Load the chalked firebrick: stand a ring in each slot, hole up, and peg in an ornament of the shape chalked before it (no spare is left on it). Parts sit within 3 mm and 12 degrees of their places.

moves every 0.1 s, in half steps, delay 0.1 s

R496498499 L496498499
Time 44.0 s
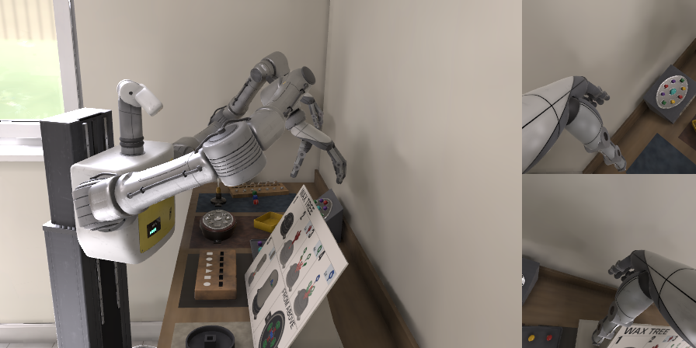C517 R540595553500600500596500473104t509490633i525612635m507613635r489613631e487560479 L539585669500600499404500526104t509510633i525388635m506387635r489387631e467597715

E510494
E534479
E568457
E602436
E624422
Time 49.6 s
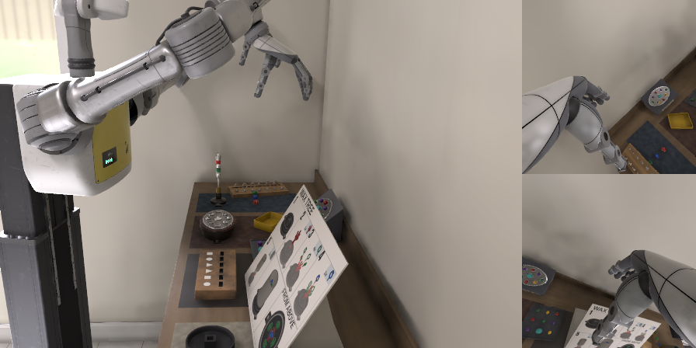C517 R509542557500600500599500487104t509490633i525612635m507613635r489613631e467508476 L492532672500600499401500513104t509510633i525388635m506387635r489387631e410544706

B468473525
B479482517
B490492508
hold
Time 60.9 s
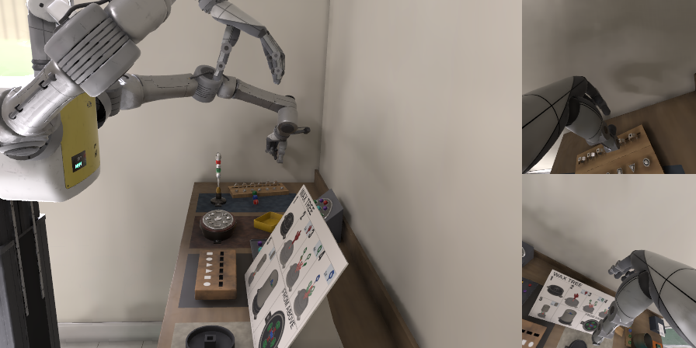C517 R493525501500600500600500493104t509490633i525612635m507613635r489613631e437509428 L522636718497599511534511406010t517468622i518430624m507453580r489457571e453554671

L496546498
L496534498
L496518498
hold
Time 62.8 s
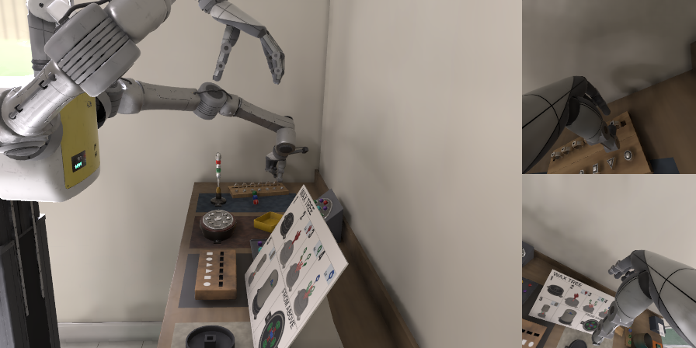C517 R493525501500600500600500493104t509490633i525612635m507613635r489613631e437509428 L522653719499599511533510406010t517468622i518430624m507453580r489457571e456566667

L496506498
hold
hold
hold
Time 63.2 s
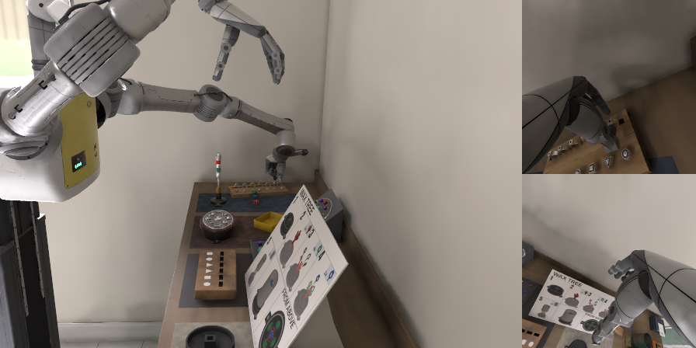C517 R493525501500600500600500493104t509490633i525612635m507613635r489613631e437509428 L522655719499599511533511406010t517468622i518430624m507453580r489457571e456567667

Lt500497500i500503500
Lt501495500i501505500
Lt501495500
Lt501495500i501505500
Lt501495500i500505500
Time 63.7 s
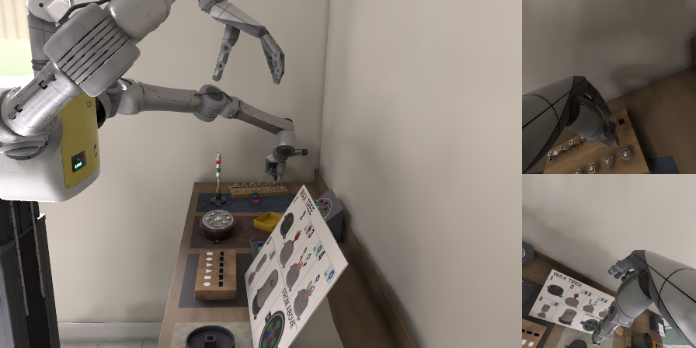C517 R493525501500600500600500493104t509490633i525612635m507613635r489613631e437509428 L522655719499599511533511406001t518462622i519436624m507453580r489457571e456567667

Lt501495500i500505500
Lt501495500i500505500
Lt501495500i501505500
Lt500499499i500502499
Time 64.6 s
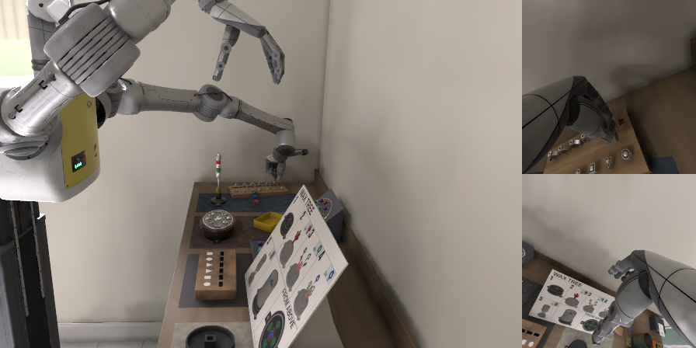C517 R493525501500600500600500493104t509490633i525612635m507613635r489613631e437509428 L522654719499599511533511406000t518458623i519440624m507453577r489456568e456567667

hold
L496496498
L496494498
L496492498
L497492496
L497488496
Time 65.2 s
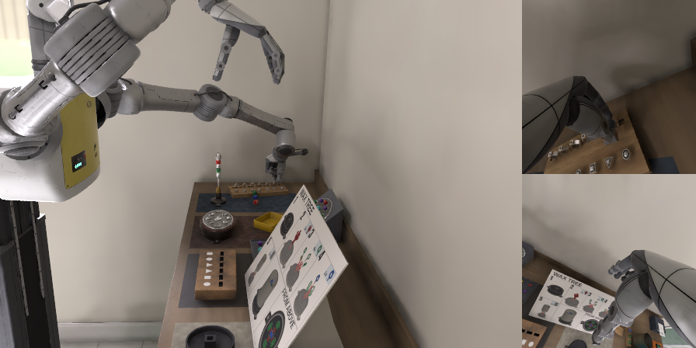C517 R493525501500600500600500493104t509490633i525612635m507613635r489613631e437509428 L522654719499599511533511406000t518458623i519440624m507453577r489456568e456566667

L497482496
L496470495
L494458490500502500500
L491448475500506500500
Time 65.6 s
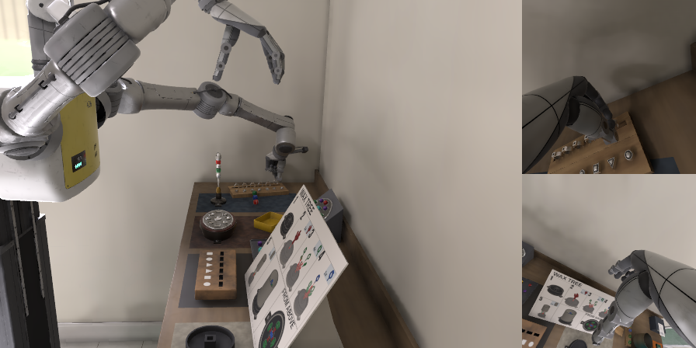C517 R493525501500600500600500493104t509490633i525612635m507613635r489613631e437509428 L522650718499599511533511406000t518458623i519440624m507453577r489456568e455562669

L486444457500514500500
L479450433500522500500
L470462410500528500500
L467476395498532499500e472440519
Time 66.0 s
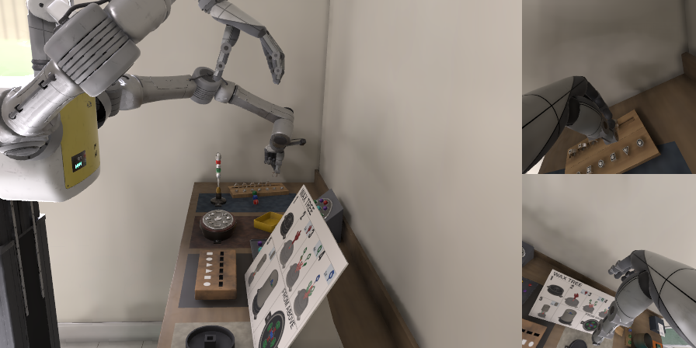C517 R493525501500600500600500493104t509490633i525612635m507613635r489613631e437509428 L519641708501599511522511403000t518458623i519440624m507453577r489456568e448547677

L465488389498534499500
L464494387498534499500
L464498387500534500500
L466498388500534500500
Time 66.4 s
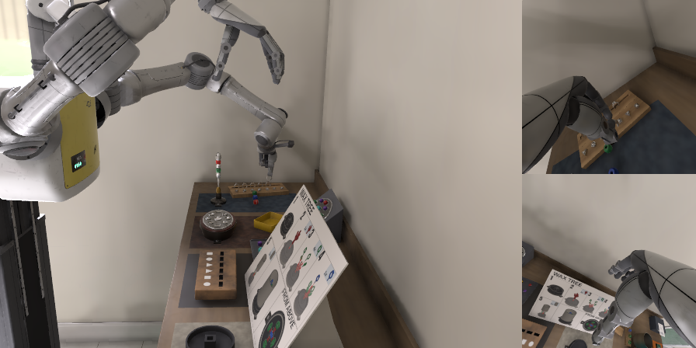C517 R493525501500600500600500493104t509490633i525612635m507613635r489613631e438509429 L512638686505599511498511401000t518458623i519440624m507453577r489456568e444539679

L464498387497536501500
L464498387497536501500
L466498388497534501500
L466498388498534499500
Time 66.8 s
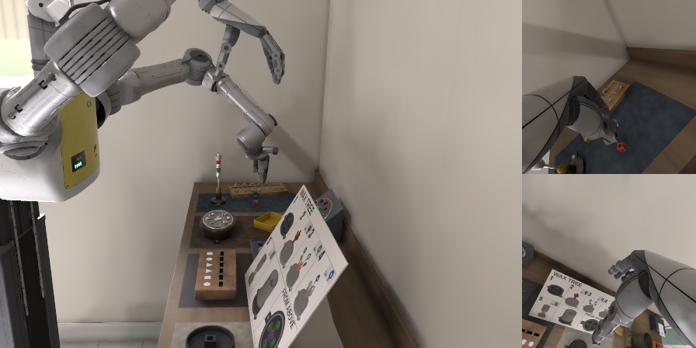C517 R493525501500600500600500493104t509490633i525612635m507613635r489613631e438509429 L506639663507599509473510404000t518458623i519440624m507453577r489456568e445537678

L466498388498534499500e529496475
L466498388498534499500e535498468
L465498389497534501500e536500465
L465498389497536501500
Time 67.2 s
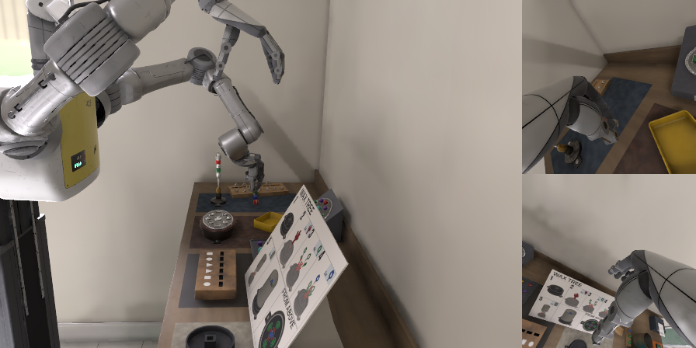C517 R493525501500600500600500493104t509490633i525612635m507613635r489613631e438509429 L499638640510599506451510413000t518458623i519440624m507453577r489456568e451536672

L465498389498536499500
L465498389498536499500
L465500389498534499500
L467498390498534499500
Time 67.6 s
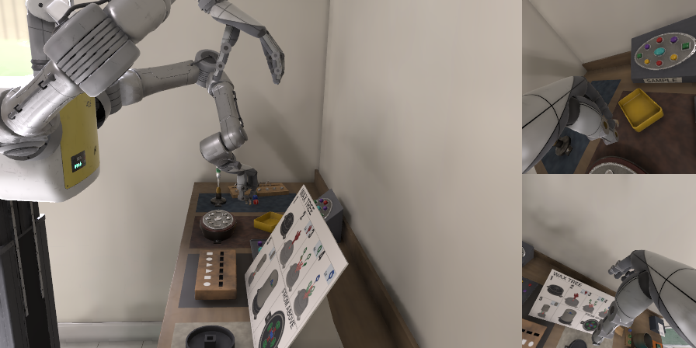C517 R493525501500600500600500493104t509490633i525612635m507613635r489613631e438509429 L493638617511599502431510428000t518458623i519440624m507453577r489456568e459538663

L467498390497534501500e548510430
L467498390497536501500
L467498390498536499500
L464500391498534499500
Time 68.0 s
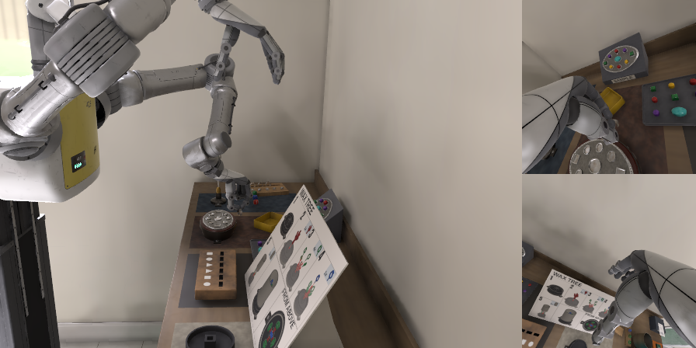C517 R493525500500600500600500493104t509490633i525612635m507613635r489613631e438509429 L486638594512599499415509448000t518458623i519440624m507453577r489456568e469541648

L464500391497534501500
L469500396497534501500
L471502404497532501500
L474506416497526501500
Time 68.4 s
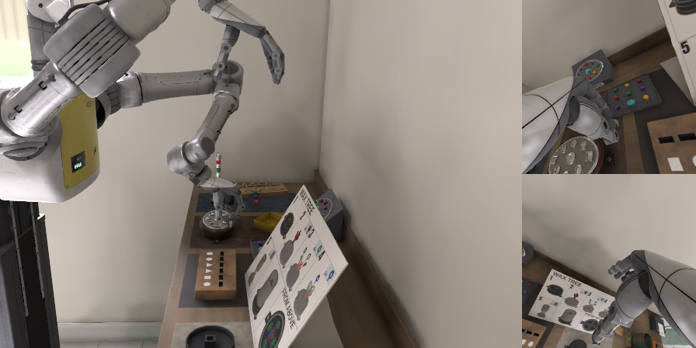C517 R493525500500600500600500493104t509490633i525612635m507613635r489613631e438509429 L480639572511599495405509469000t518458623i519440624m507453577r489456568e476544631

L477510432498522499500
L483514451498516499500
L490518472498510499500
L495516488
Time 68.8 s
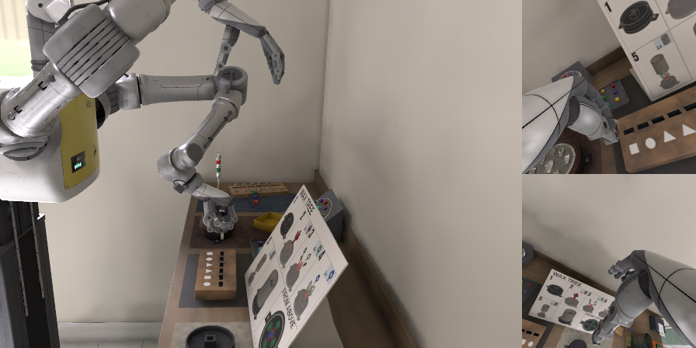C517 R493525500500600500600500493104t509490633i525612635m507613635r489613631e438509429 L476641559510599493402509483000t518458623i519440624m507453577r489456568e478548622

hold
hold
hold
hold
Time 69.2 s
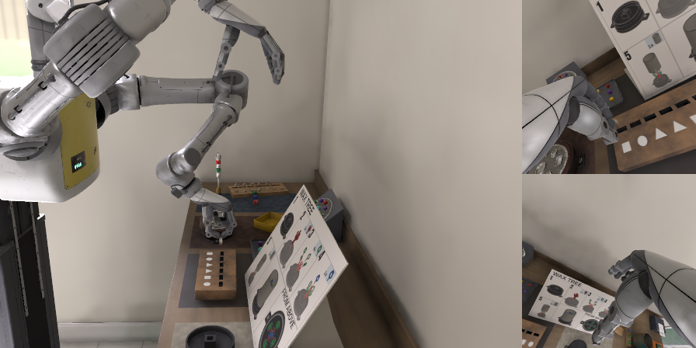C517 R493525500500600500600500493104t509490633i525612635m507613635r489613631e438509429 L476643558510599493402509484000t518458623i519440624m507453577r489456568e478549621

hold
L498502504500502500500
L497502505
hold
hold
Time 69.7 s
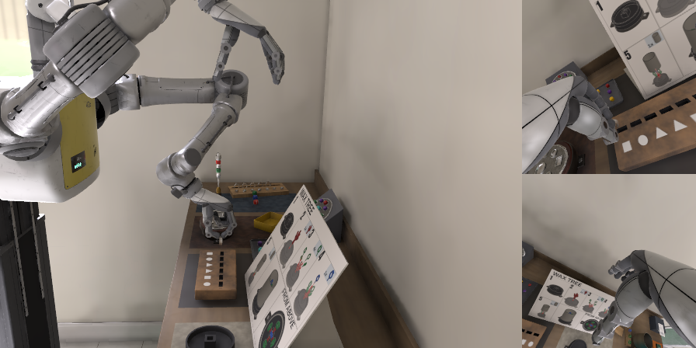C517 R493525500500600500600500493104t509490633i525612635m507613635r489613631e438509429 L476643559510599493402509485000t518458623i519440624m507453577r489456568e478549622

hold
L501510498
L502520496497498501500
L503526495
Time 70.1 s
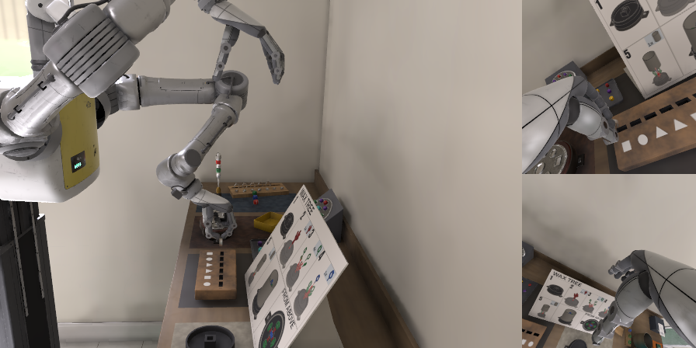C517 R493525500500600500600500493104t509490633i525612635m507613635r489613631e438509429 L476646558510599492402508484000t518458623i519440624m507453577r489456568e478551622

L505524496
L501518498
L500510500
L499504502
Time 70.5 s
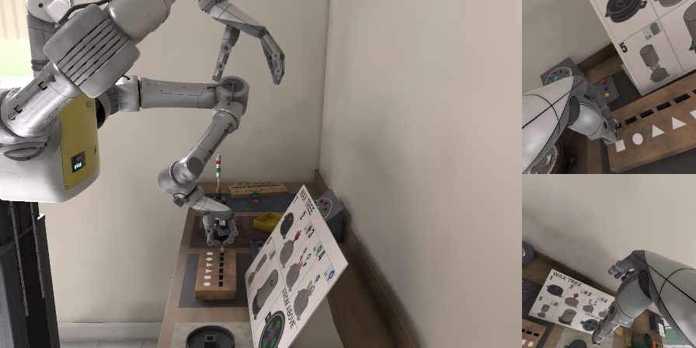C517 R493525500500600500600500493104t509490633i525612635m507613635r489613631e438509429 L477650557510599492402508484000t518458623i519440624m507453577r489456568e479554621

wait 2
L497498501
hold
L497502501
L497506501
L497508501
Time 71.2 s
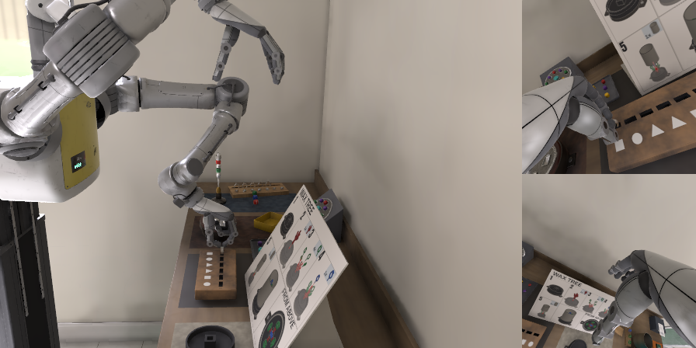C517 R493525500500600500600500493104t509490633i525612635m507613635r489613631e438509429 L477651557510599492402508484000t518458623i519440624m507453577r489456568e479555621

L497506501
L499506502
L499504502
L497502501
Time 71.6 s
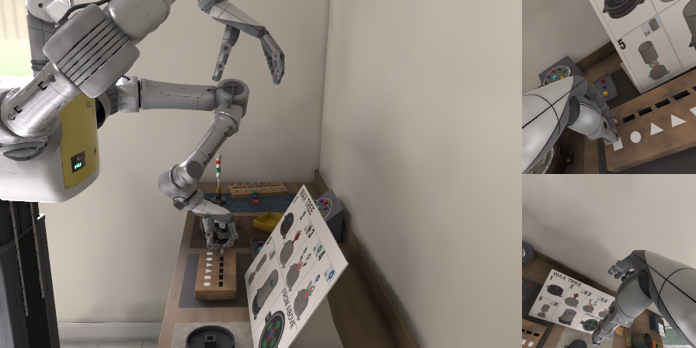C517 R493525500500600500600500493104t509490633i525612635m507613635r489613631e438509429 L477652557510599492402508484000t518458623i519440624m507453577r489456568e479556621

L497500501
hold
hold
Lt500499499i500501499
L499500502t500501500i500501500
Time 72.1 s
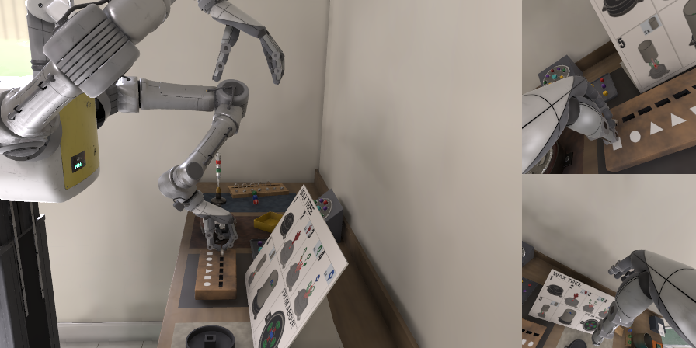C517 R493525500500600500600500493104t509490633i525612635m507613635r489613631e438509429 L477652557510599492402508484000t518458623i519440624m507453577r489456568e479557620

L499498502i500499500
L497494501t500501500
L497484501t500503500i500497500m500500501r500500501
L498472504t499506500i499494500m500500502r500501502
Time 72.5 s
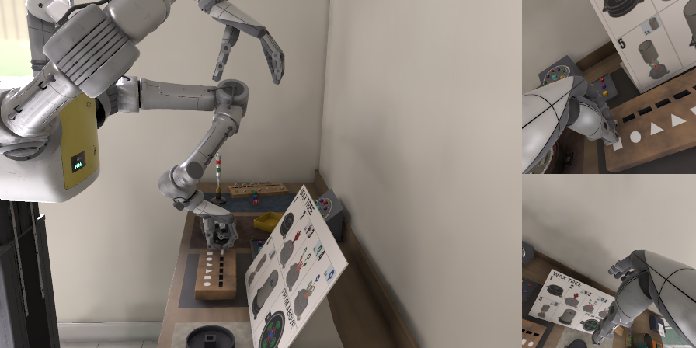C517 R493525500500600500600500493104t509490633i525612635m507613635r489613631e438509429 L477651557510599492402508484000t518460623i519439624m507453577r489456568e479556621

L502456517500494500500t499508500i499492500m500500502r500501503
L507446535500488500500m500500502
L512450563500480500500
L517462588502472501500m500500501
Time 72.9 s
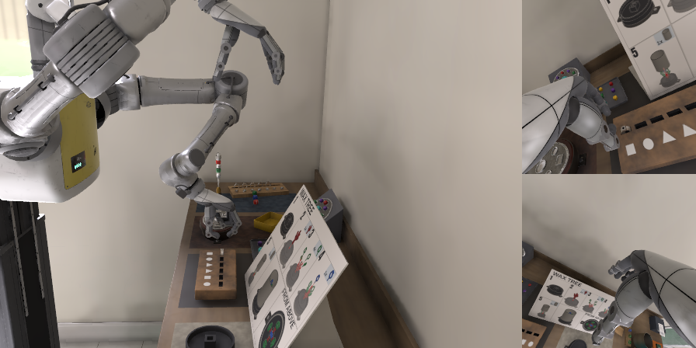C517 R493525500500600500600500493104t509490633i525612635m507613635r489613631e438509429 L478642564510599492403508476009t517467622i518431624m507453579r489457571e477548628

L522476606503468499500e475466579
L525488612503466499500
L524496614503464499500
L523500611502464501500
